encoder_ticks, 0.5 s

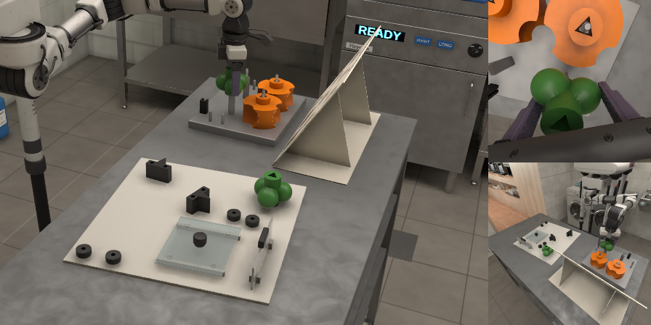R joints -91 102 84 91 77 96 -32, 626 374 1001, 0 -1 -100, 50 -87 1, 81. Torso joints 621. Base. Camera 1216 -1181 1760, -28 81 -52, 93 36 5
1012,3207,2999,3087,2926,3142,1688,81,621,0,0,2048

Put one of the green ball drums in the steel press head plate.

1007,3169,3039,3112,2964,3100,1679,71,621,0,0,2048
